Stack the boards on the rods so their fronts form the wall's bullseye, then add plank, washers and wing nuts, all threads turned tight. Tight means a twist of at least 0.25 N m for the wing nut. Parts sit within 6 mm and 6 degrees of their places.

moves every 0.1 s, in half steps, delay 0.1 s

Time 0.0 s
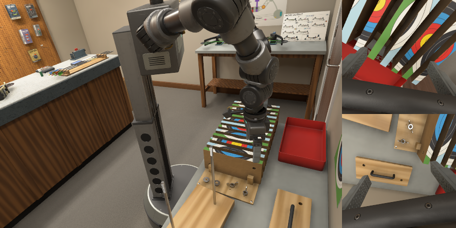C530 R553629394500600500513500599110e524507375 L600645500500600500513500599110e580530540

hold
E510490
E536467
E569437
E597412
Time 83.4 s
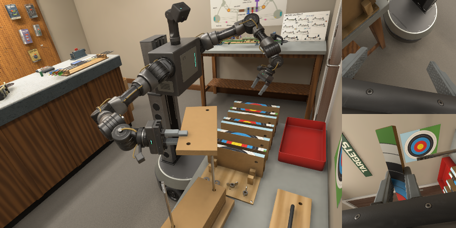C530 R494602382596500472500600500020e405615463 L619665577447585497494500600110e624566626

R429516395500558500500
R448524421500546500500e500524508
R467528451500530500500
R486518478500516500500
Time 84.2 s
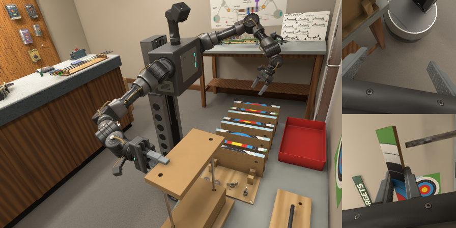C530 R482608364580501441499600500020e404619465 L619665577447585497494500600110e624566626

R501498501
hold
R503498503500500497500
R501498501
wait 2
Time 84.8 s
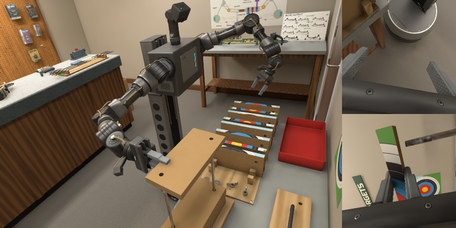C530 R482608365580500441500600500020e404620465 L619665577447585497494500600110e624566626

R499506501
R499516501
R499526501
R499534501
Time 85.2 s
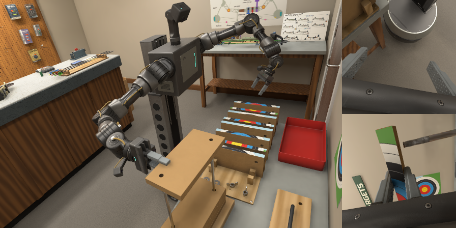C530 R482609365580500441500600500020e404620466 L619665577447585497494500600110e624566626

R499550501
R501570501
R500594500e510540510
R500610500e516546507
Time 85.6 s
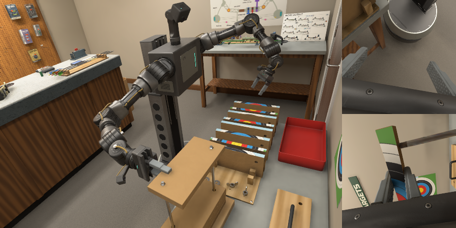C530 R482622365581500441500600500020e405626467 L619665577447585497494500600110e624566626

R499620501e520550508
R499622501501500501500e523548505
R499612501506500506500e523538503
R500596503507500510500
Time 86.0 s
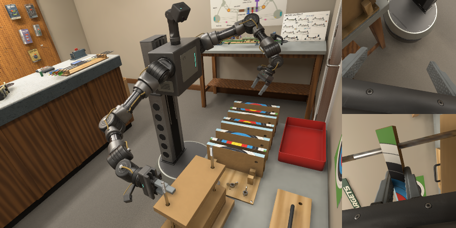C530 R482643365581500441500600500020e408633468 L619665577447585497494500600110e624566626

R501570501506500508500
R500550503503500506510e516522498
R500524500e513520501
hold
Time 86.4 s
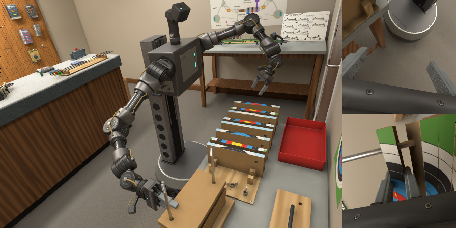C530 R482659365580507441494600503020e411637468 L619665577447585497494500600110e624566626

hold
hold
hold
hold
R472496520
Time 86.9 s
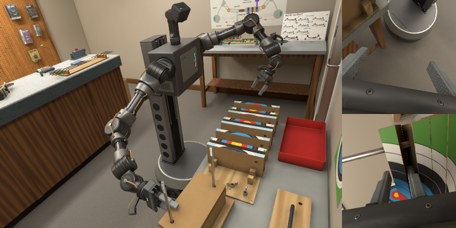C530 R482660365580507441494600504030e412639468 L619665577447585497494500600110e624566626

R451490542
R461474563
R498454571
R538436576500496503500
